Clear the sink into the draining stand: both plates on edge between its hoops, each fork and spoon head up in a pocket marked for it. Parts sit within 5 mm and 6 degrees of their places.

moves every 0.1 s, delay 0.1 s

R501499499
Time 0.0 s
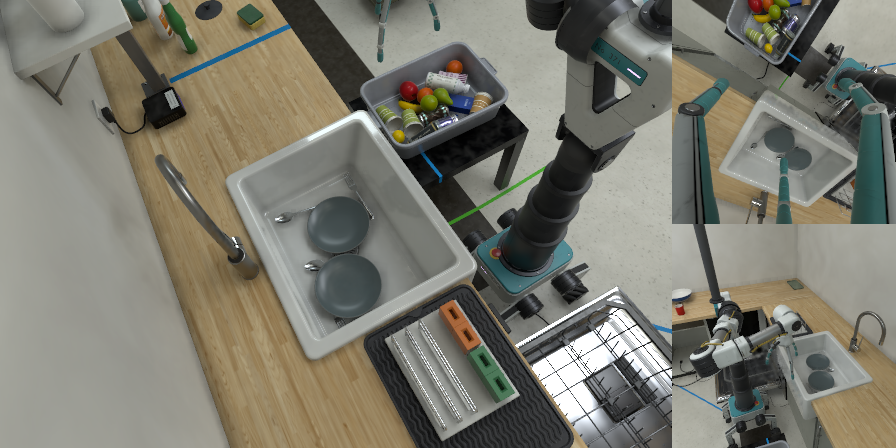C563 R511708483500600500549500413175t500404700i583548700m417548700e574651543

R500499496500497500500t500506500i495497500m505497500
R499500492500492501500t500512500i490494500m510494500
R497501486501484502500t500512500i490494500m510494500
R495502481502477503500t500511500i491495500m509495500
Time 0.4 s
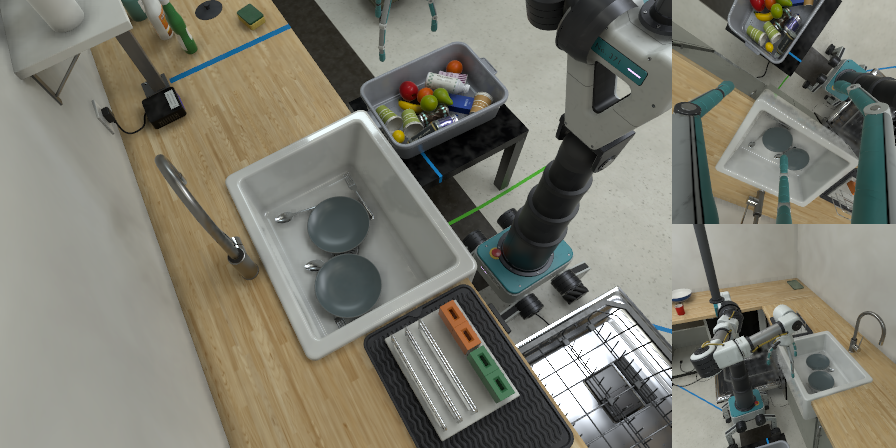C563 R510708481499600500556501417156t500416700i573542700m427542700e573651542

R494503476502471503500t500511500i490495500m510495500
R493503473503466503500t500511500i491495500m509495500
R492504470503464503500t500511500i491495500m509495500
R492504470503463504500t500511500i491494500m509494500e470514493
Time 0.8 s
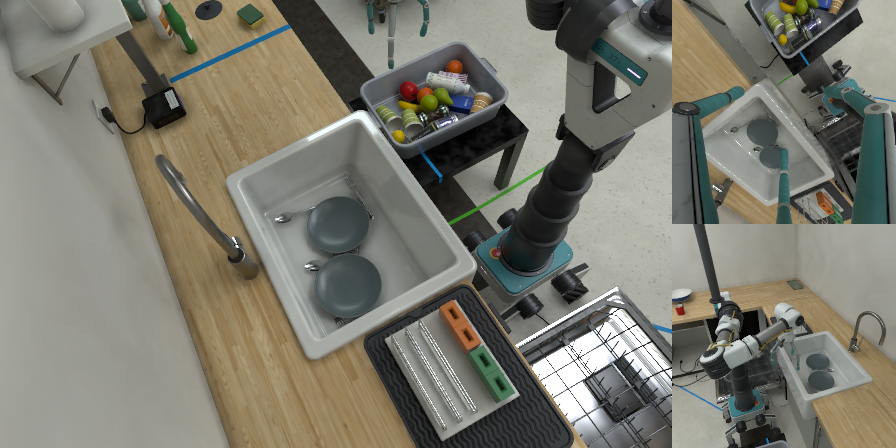C563 R508709474496600502579505439132t500429700i563536700m437536700e566653541

R492504471503465504500t500511500i491494500m509494500e472514493
R493503474504468503500t500511500i490494500m510494500e473511492
R495502478504473502500t500511500i490495500m510495500e478507493
R497501483503480502500t500511500i490495500m510495500
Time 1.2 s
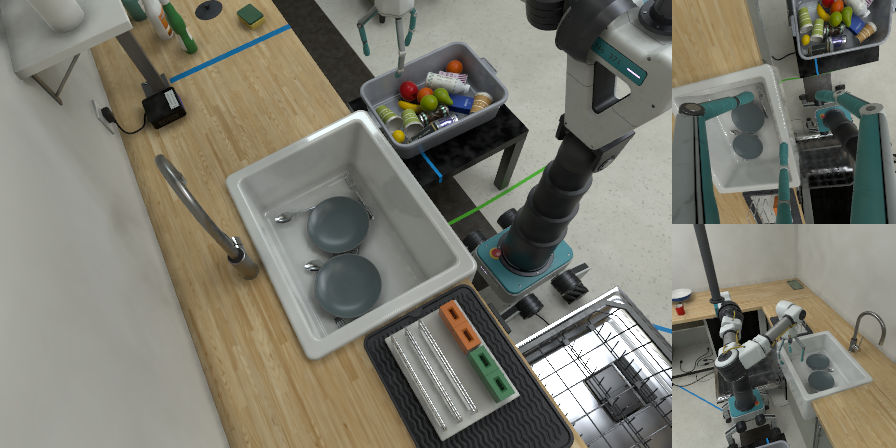C563 R504711464490599504598510480098t500446700i549528700m451528700e551658537

R499500489501487501500t500512500i490494500m510494500
Rt500512500i490494500m510494500
Rt500512500i490494500m510494500
Rt500512500i489494500m511494500
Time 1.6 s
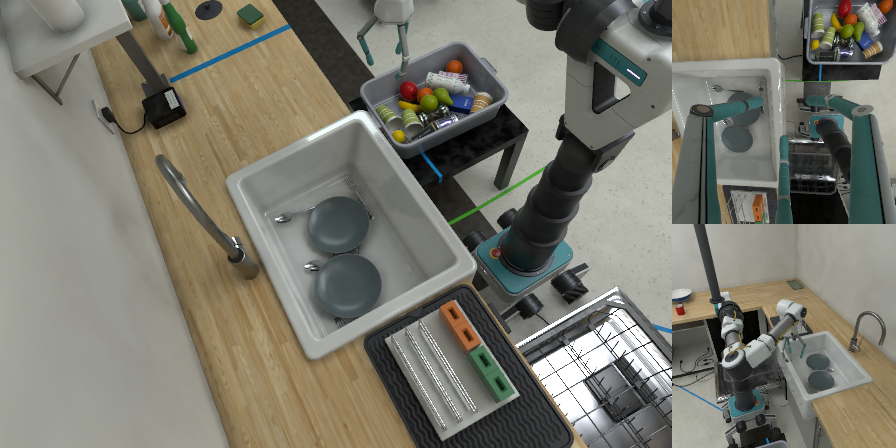C563 R504712461489599504599511492072t500460700i537522700m463522700e549659536

Rt500513500i489494500m511494500
Rt500512500i489494500m511494500
Rt500506500i491494500m509494500
Rt500503500i495497500m505497500
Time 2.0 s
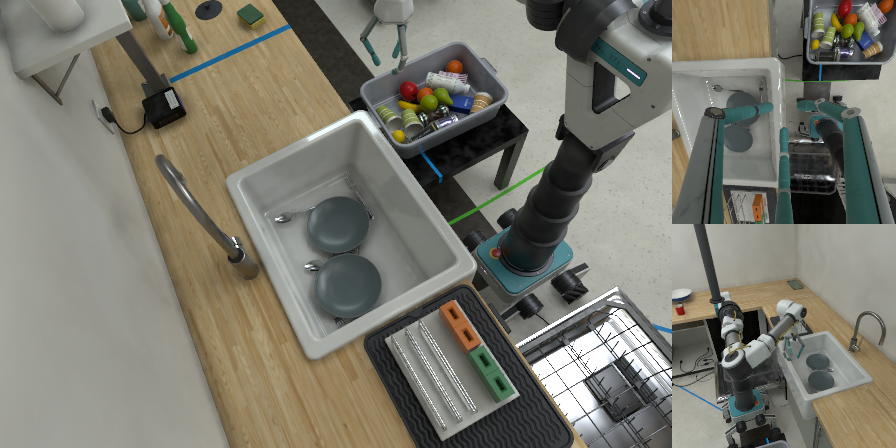C563 R504712461489599503599511492040t500476700i524514700m476514700e549659536

R502497498t500504499i497498499m503498499
R503497498t500501500i499500500m501500500
Ri499500500m501500500
hold
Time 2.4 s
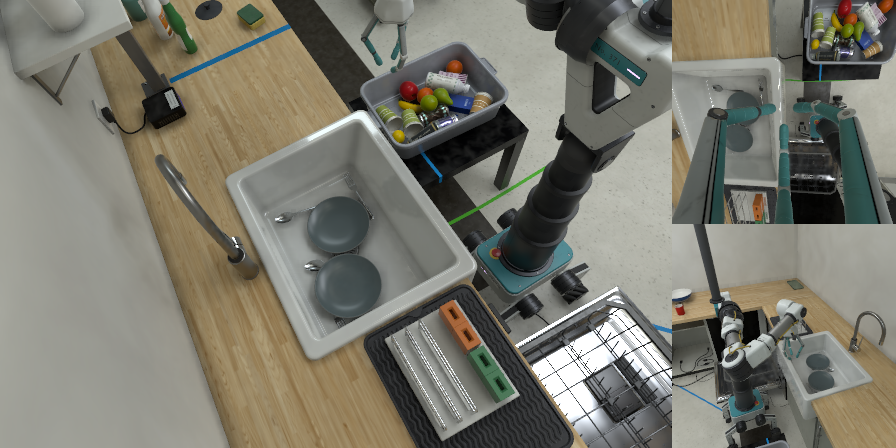C563 R504711461489599503599511492032t500479700i520511700m480511700e549659536

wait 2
R500501497501498500500
R498506494501494500500
R494515487501488500500
R490524480501481500500e485509493
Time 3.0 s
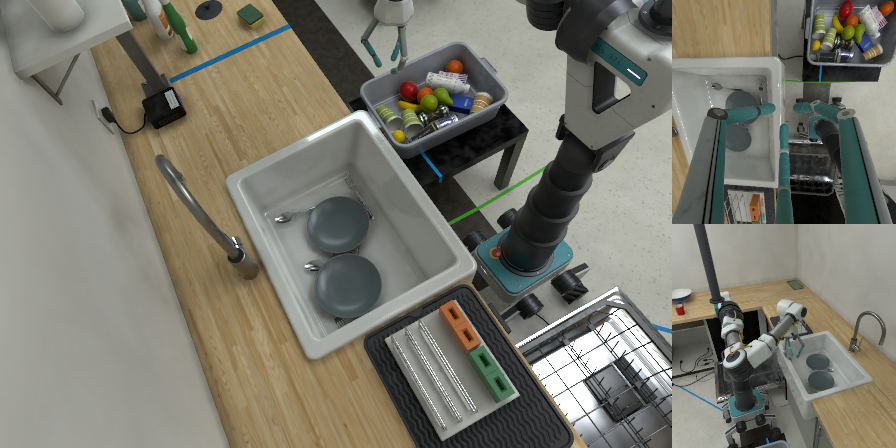C563 R503713460489599504599511496032t500478700i519511700m481511700e548660536

R487533472502474500500e475515488
R484540465504467500500
R484547459505461500500
R486552454507455501500
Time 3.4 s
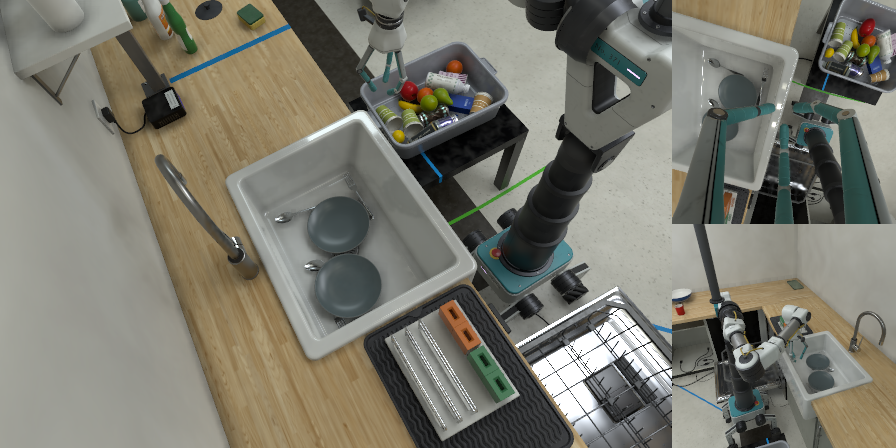C563 R498724451489599503596510527032t500478700i519511700m481511700e539665531

R488554452508451502500
R491554452510448503500e459515465
R493552454511446504500e461498463
R495549458512446505500e464488462
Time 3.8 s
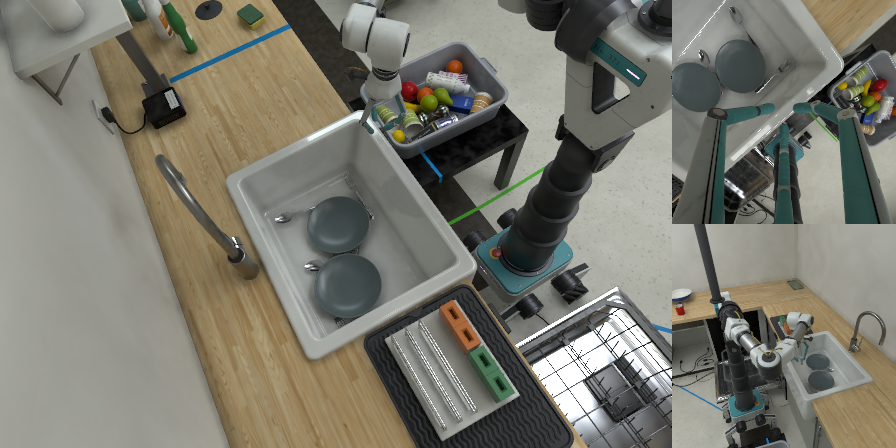C563 R494744435485599506565505576032t500478700i519511700m481511700e523673519

R496544464513448505500e468490461
R498540471514452505500e472493464
R498534477513458504500e477494467
R498527483512464504500e482493472
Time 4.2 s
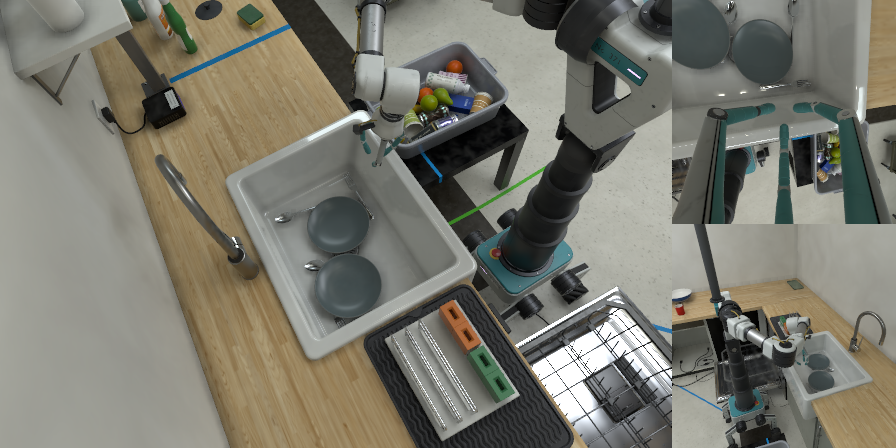C563 R491759423475596510509492599032t500478700i519511700m481511700e510670504

R498519488510472503500e487494479
R499512492507480503500e492496488
R500506496e497497496
R501502498501496501500e500499501
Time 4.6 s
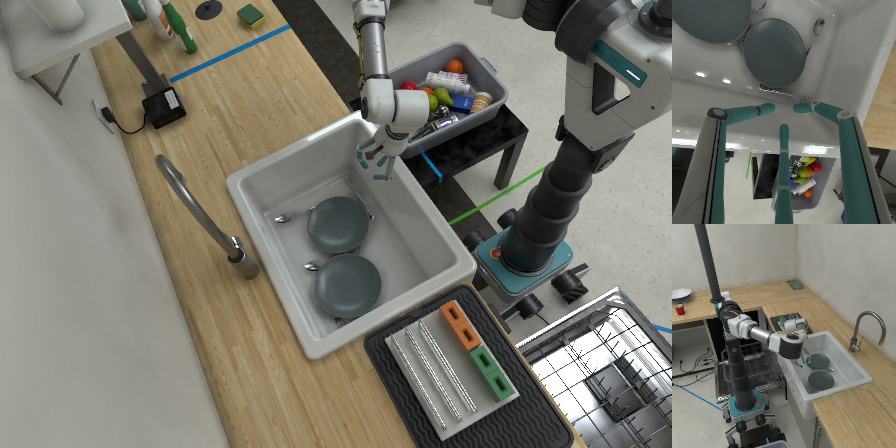C563 R489766419468594511477481596032t500478700i519511700m481511700e504667494

hold
hold
R501502498501497500500
R500507495502494500500
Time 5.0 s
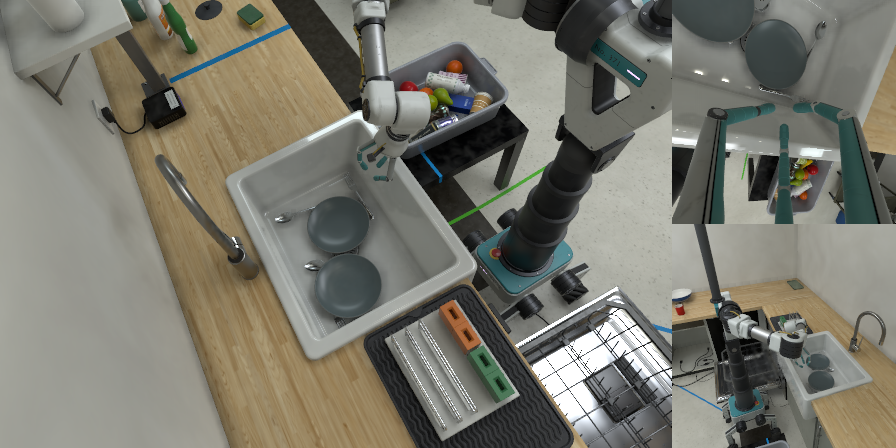C563 R489766419467594511476481595032t500478700i519511700m481511700e503667493

R499515490505488500500
R497523485507483500500
R496532480510477500500
R494538477512472500500
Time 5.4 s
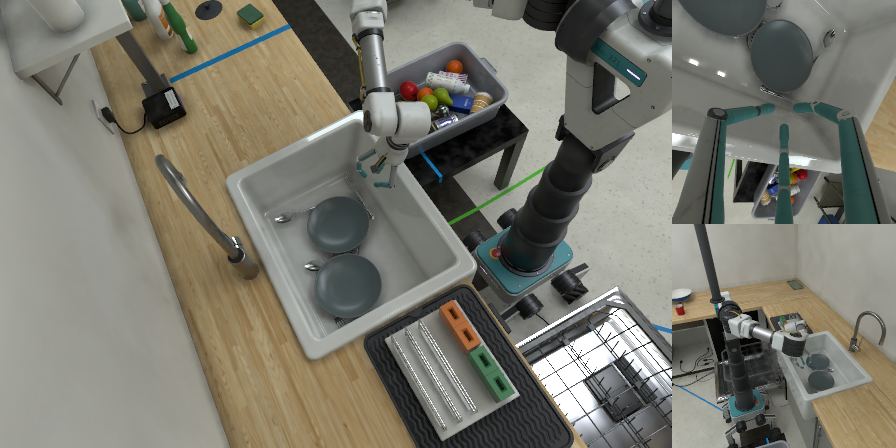C563 R488772415466593512462475589032t500478700i519511700m481511700e501668488

R494543474514469500500
R494545473515467500500
R494545473515467500500e489516450
R494542475514469499500
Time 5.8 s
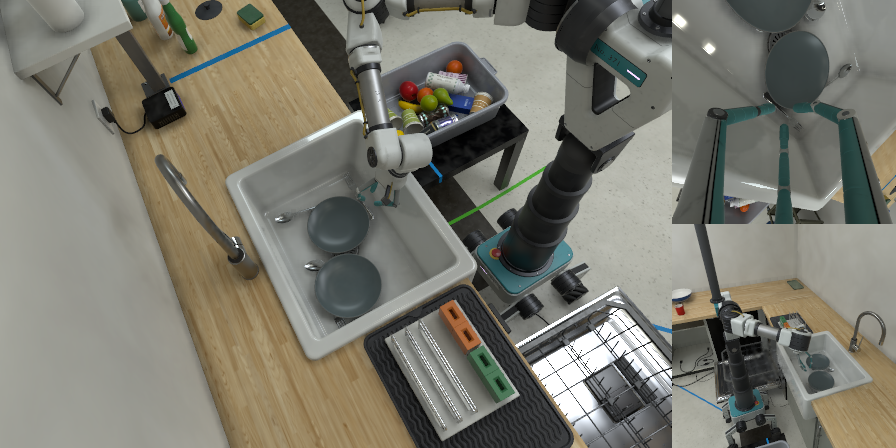C563 R485787407461591514433462564032t500478700i519511700m481511700e496674473

R495536478512473499500
R496530482510478499500
R497521487507485500500
R499513492504490500500
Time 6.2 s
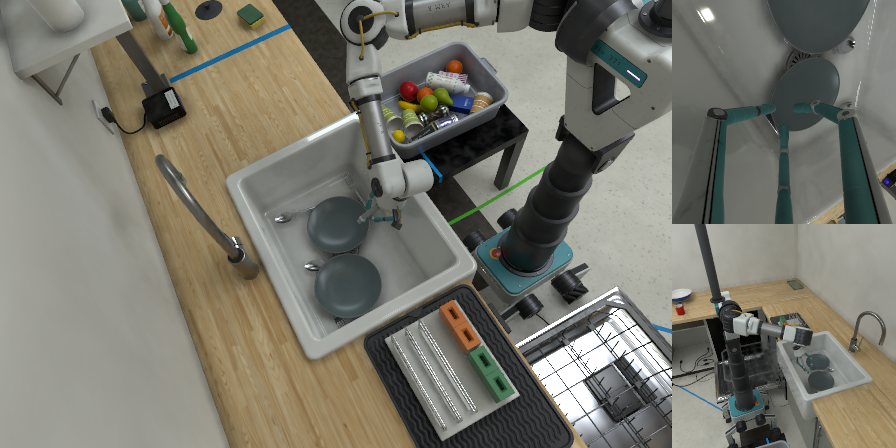C563 R483800400458590515417456534032t500478700i519511700m481511700e493679457

R500505496502495500500
R501501498
hold
hold
hold
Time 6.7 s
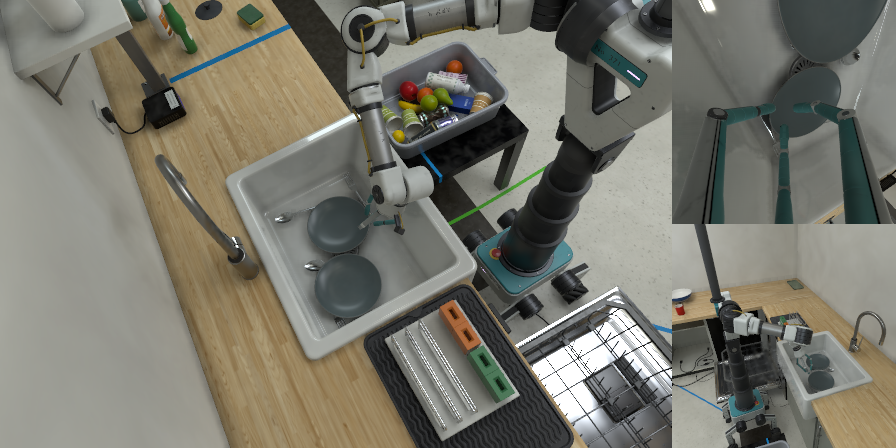C563 R482802398457589514415455528032t500478700i519511700m481511700e493681453

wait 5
R499509499
R497520498
R495530498500500501500
R495532498
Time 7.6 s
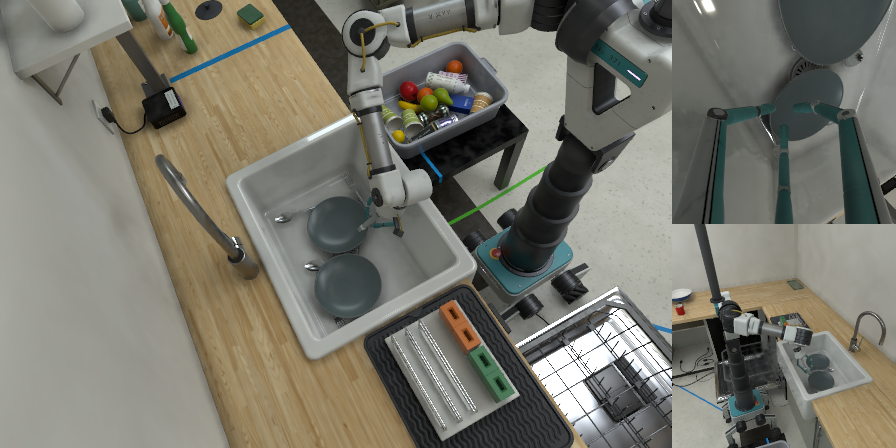C563 R481807398457589514415455528032t500478700i519511700m481511700e494682452

R493528500
R492522502
R489514504
R487507505
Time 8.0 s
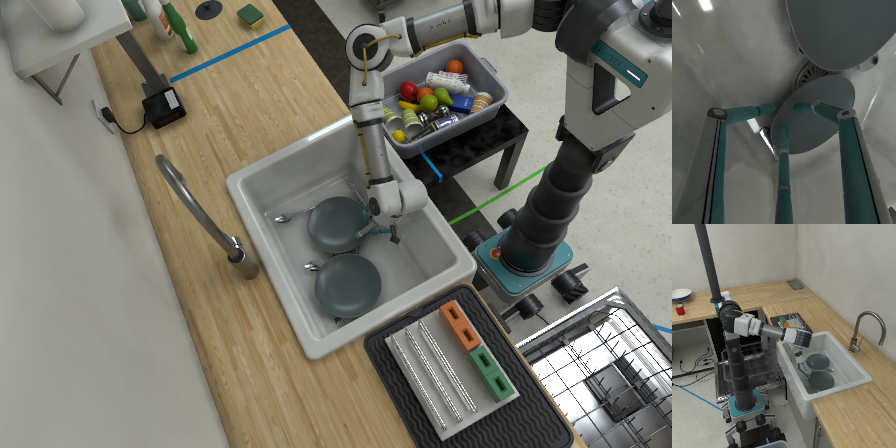C563 R479816398457589515416454528032t500478700i519511700m481511700e495689449

R487503505
R488502505
R492501503
hold
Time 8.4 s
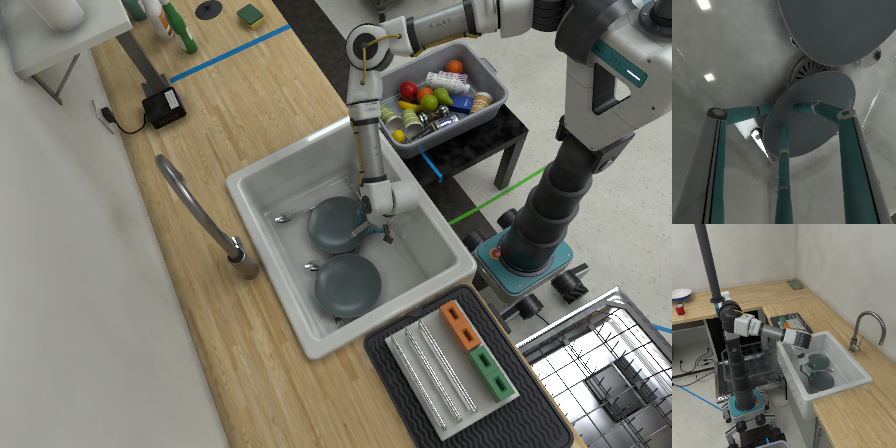C563 R474818399457589514416454528033t500477700i519511700m481511700e495690451

Rt500501499
hold
Rt500502499
Rt500501500i498498500m502498500
Rt500501500i496497500m504497500
Rt500501500i496497500m504497500
Rt500501500i495498500m505498500
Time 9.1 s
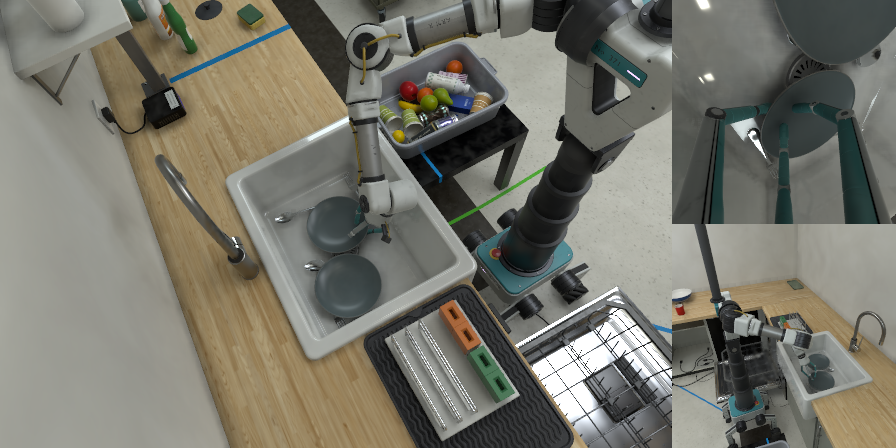C563 R473818400457589514416454528030t500476700i517510700m483510700e495690451

Rt500501500i495498500m505498500
Rt500501500i495498500m505498500
Ri496497500m504497500
Ri496497500m504497500
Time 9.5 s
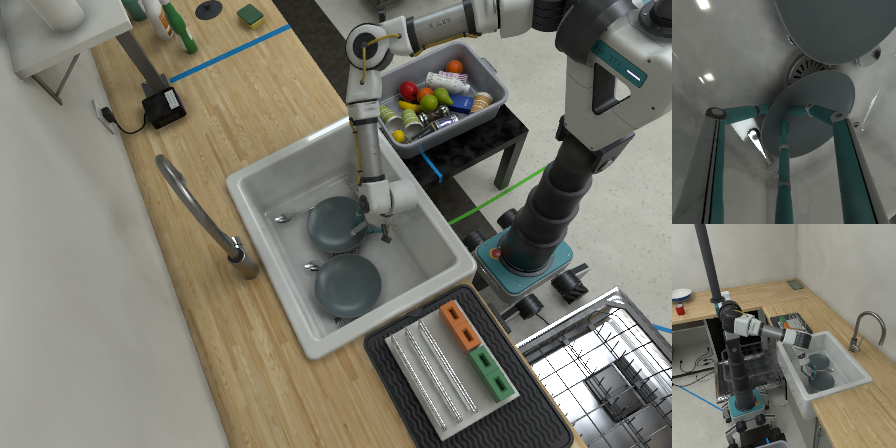C563 R473818400457589514416454528021t500476700i511507700m489507700e495690451

Ri496497500m504497500
Ri495497500m505497500
Ri495497500m505497500
Rt500507498i493496497m507496497
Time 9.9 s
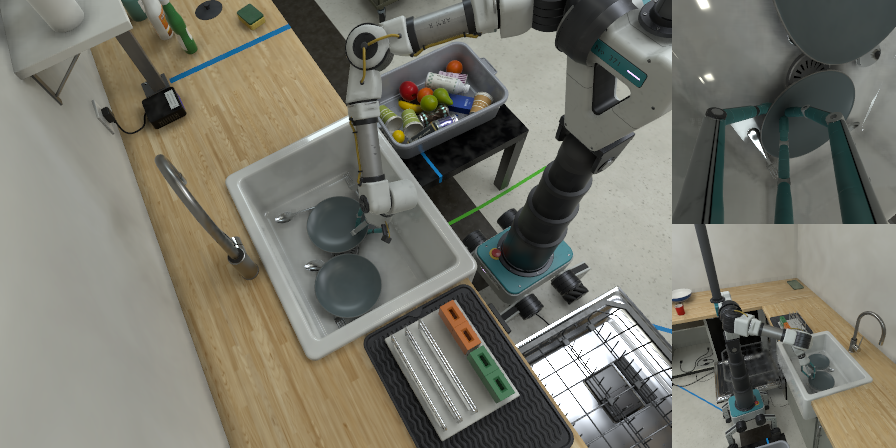C563 R473818400457589514416454528012t500476700i506503700m494503700e495690451

Rt500521493i478487488m523487488
Rt500533487i464479476m537479476
Rt500536485i460477473m540477473
hold
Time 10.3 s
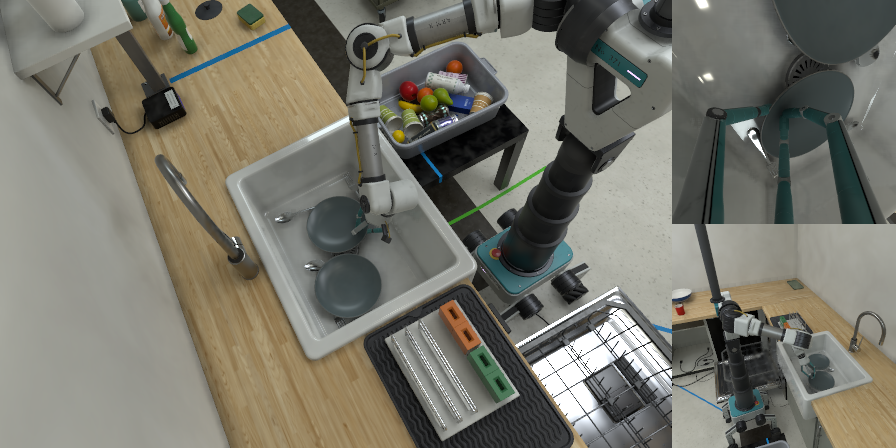C563 R473818400456589514416453528006t500480698i503502698m497502698e495690451

hold
hold
R501496501
R500491501
R498483502
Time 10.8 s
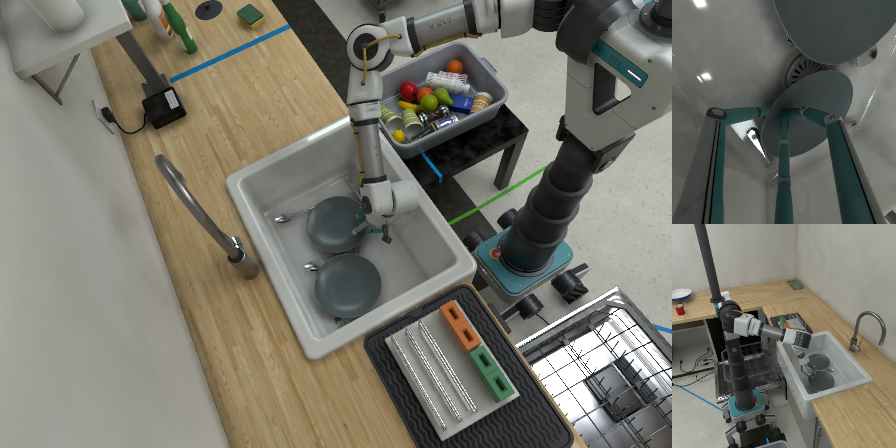C563 R473818399455588515416453528005t500480698i503502698m497502698e495690451

R496477502499500497500
R493471503499500496500
R491467504499501495500e497474520
R488462504498500493500
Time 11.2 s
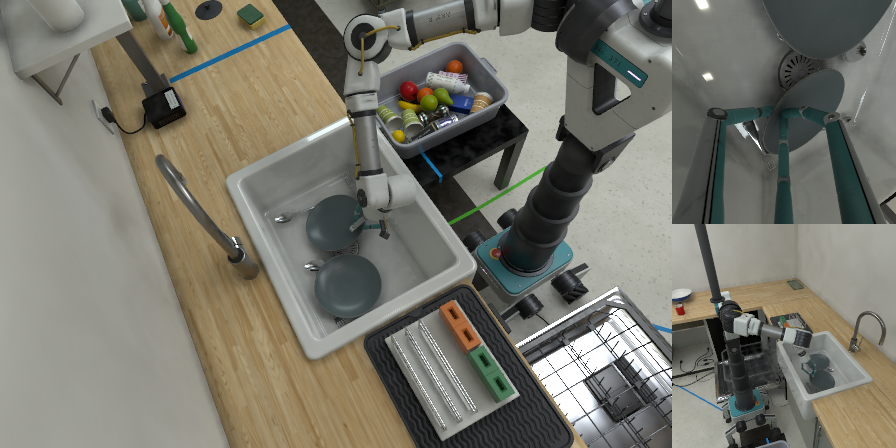C563 R471810400457589514415455528003t500483697i503501698m497501698e494683456

R486458505497500491500t500529488
R482454506496500488500
R479451507495500485500m538478475
R476448507494500483500
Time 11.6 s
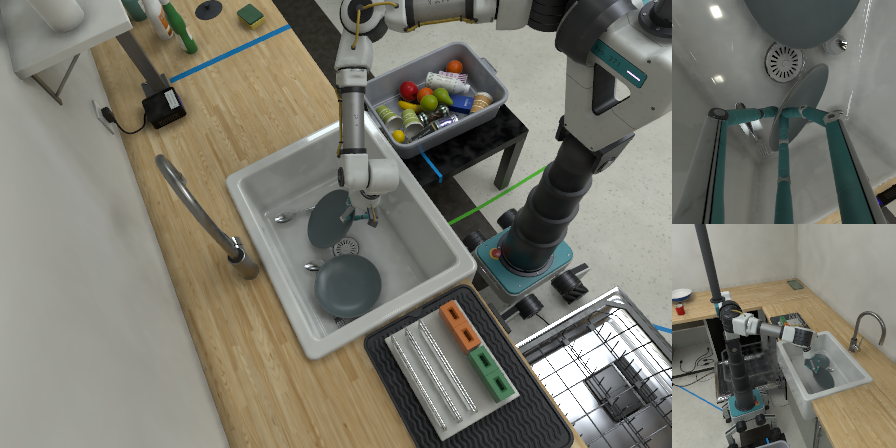C563 R467798402465593512412463529001t500486696i504500698m498501698e494675464

R476446508494500481500
R476442507493501481500t500526490
R480439503493503482500
R494440488494510486500t500524491
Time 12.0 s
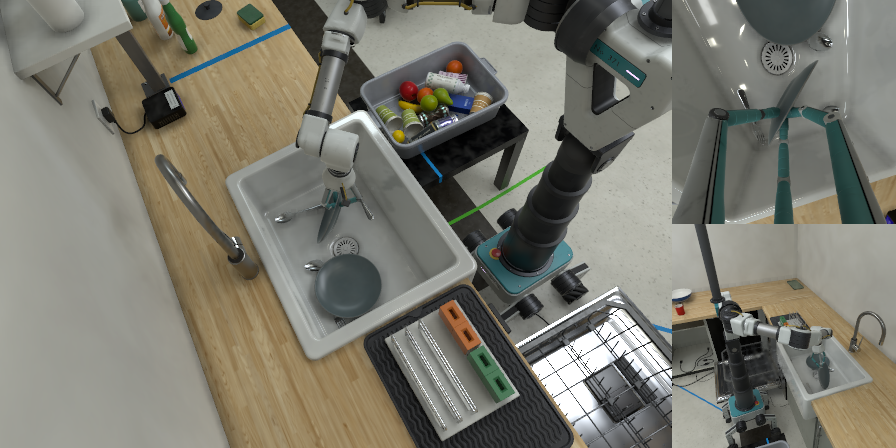C563 R460781404485599505406485531000t500488695i504500698m497501698e496669476

R509443472496518491500
R524449456498525496500e495480480
R532452449499529499500e494477473
R536455446500530500500
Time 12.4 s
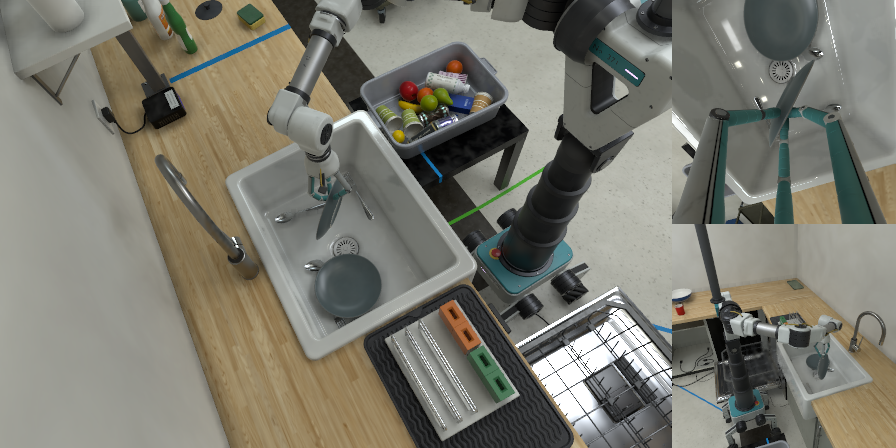C563 R461762397499600500412499548000t500489695i504501698m498502698e496663475

R536456447500531500500
R534456447499531500500
R533456447499531501500
R532454447499531501500e500475461
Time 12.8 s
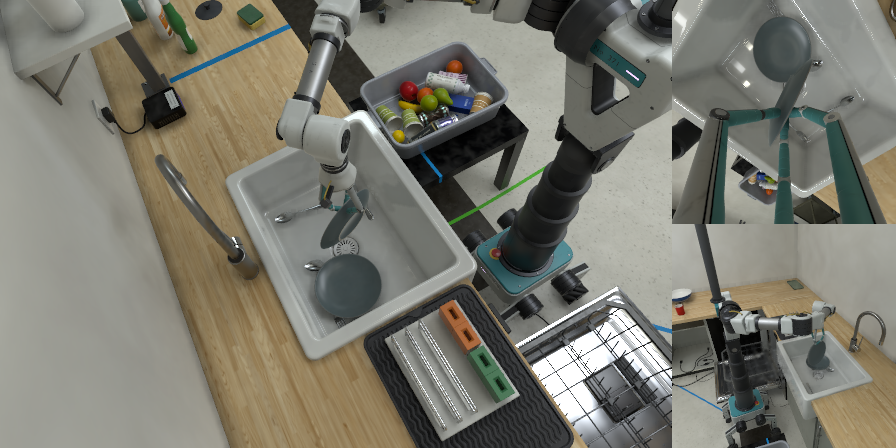C563 R472747379499600500435500576000t500489695i504501698m498502698e494655463

R532453447499531501500
R530452448499531501500
R529451448498531501500
R526449448498531501500
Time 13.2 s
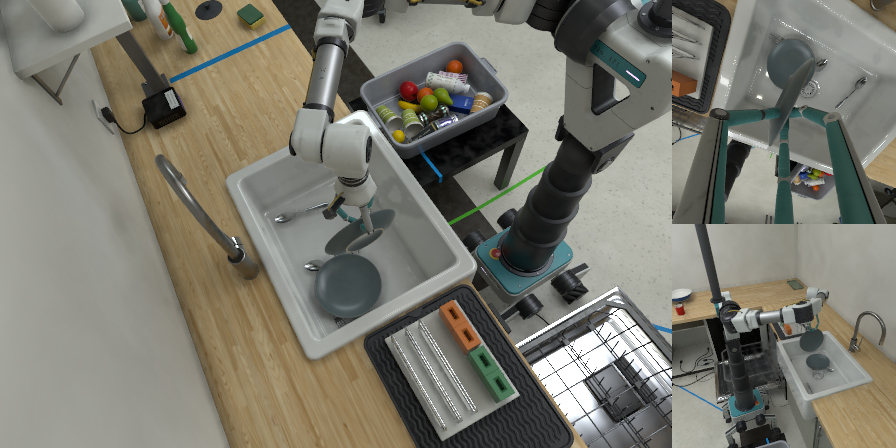C563 R483732361498600499467500594000t500489695i504501698m498502698e495646448

R525448448498531501500
R524448449498531501500
R524448448497531502500e519471454
R524452448497531502500
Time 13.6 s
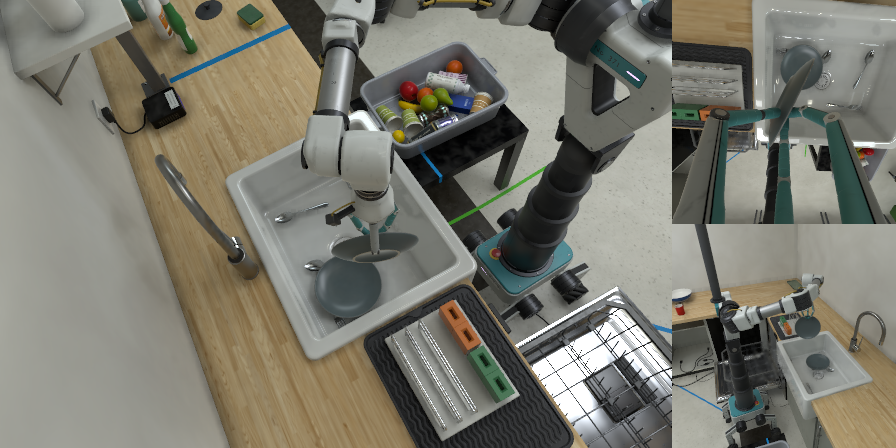C563 R491715343496600498503502600000t500489695i504501698m498502698e499638433

R525458448497531502500
R526467448497531501500
R527475448497531501500
R528486447496531501500
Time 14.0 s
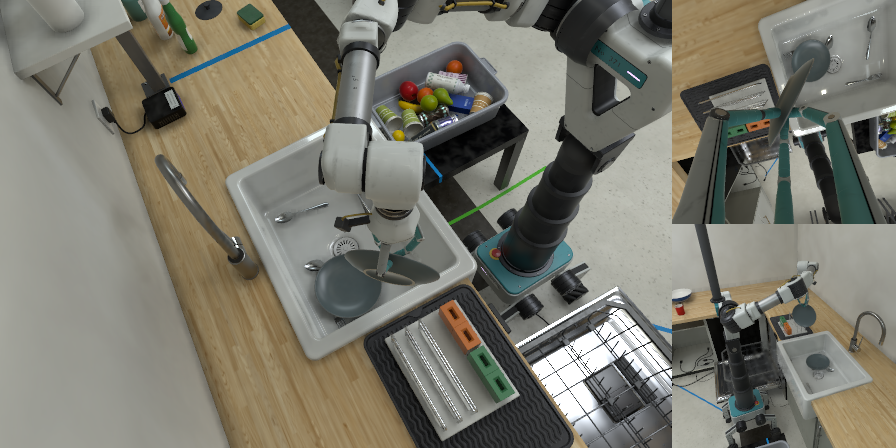C563 R499701325494600497539505592000t500489695i504501698m498502698e507629416

R529494448496531501500
R529502449496531501500
R528507451497530500500
R526509455497527500500
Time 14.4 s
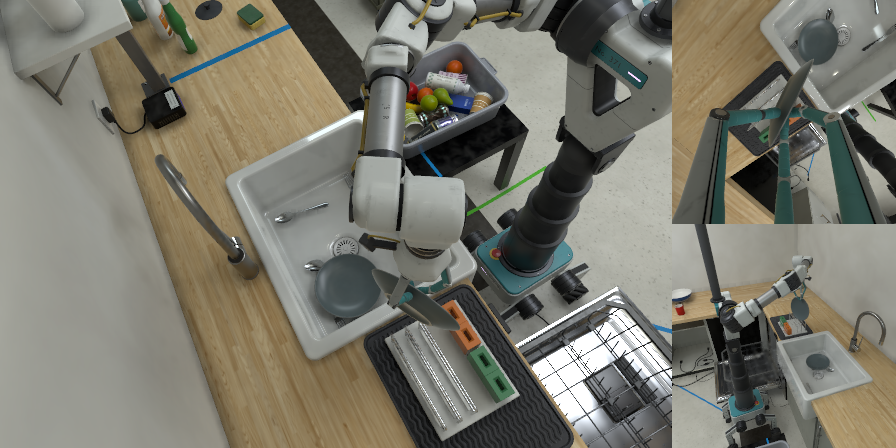C563 R508698307492600496570508571000t500489695i504501698m498502698e516629399

R523508462497522500500
R517504473497516501500
R512502483498510501500
R506500492499506501500
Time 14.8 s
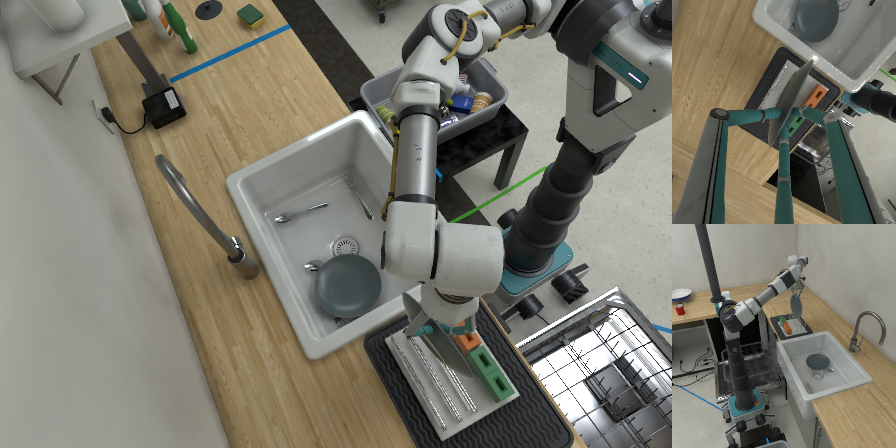C563 R515701293491600496587510548000t500489695i504501698m498502698e525632386

R503499497
hold
hold
hold
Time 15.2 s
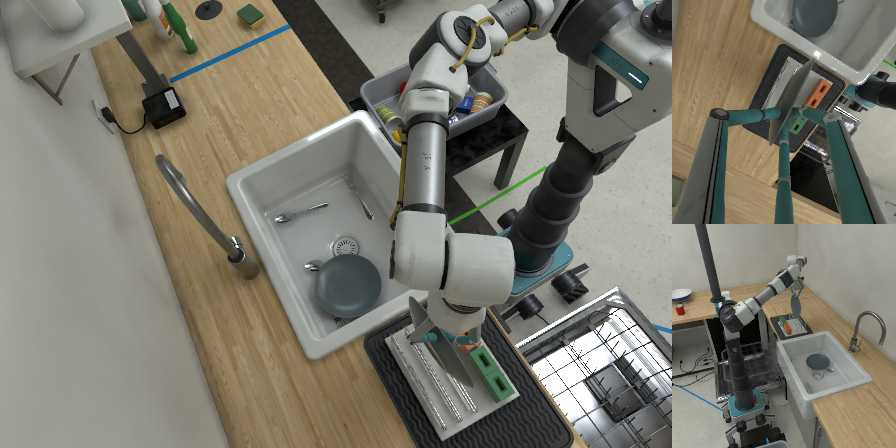C563 R516702290490599496590511543000t500489695i504501698m498502698e527633383

hold
hold
R502498502
hold
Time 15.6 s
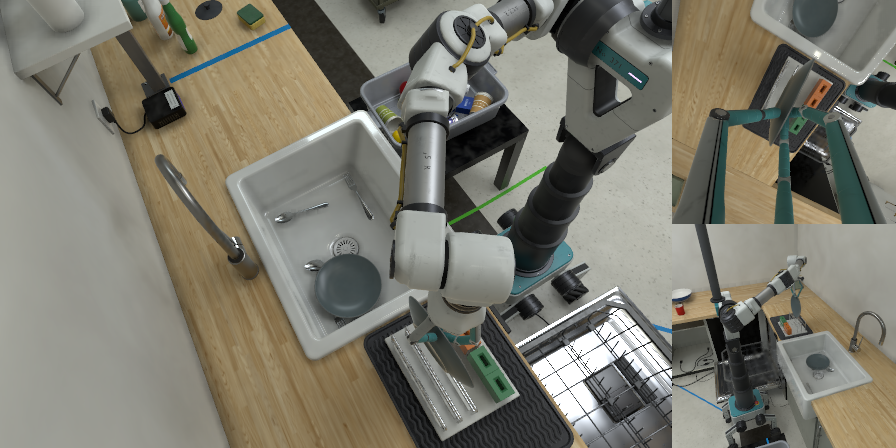C563 R516702290490599496589511543000t500489695i504501698m498502698e527633384

hold
hold
hold
hold
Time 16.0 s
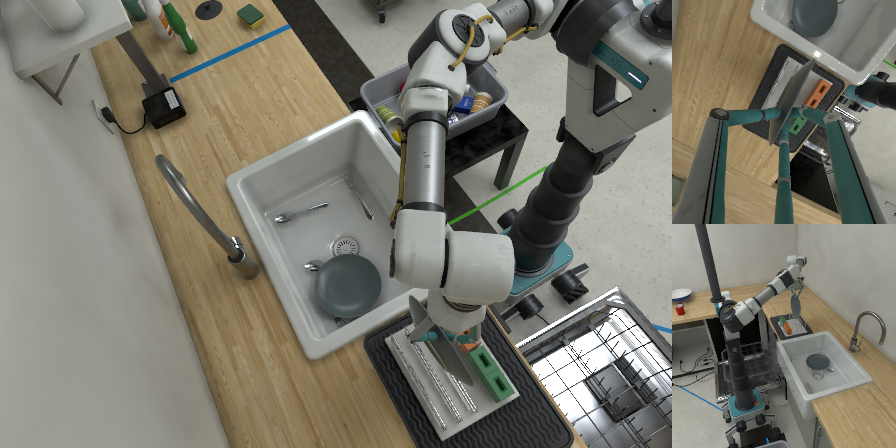C563 R516702291490599496589511543000t500489695i504501698m498502698e527633384

hold
hold
hold
hold
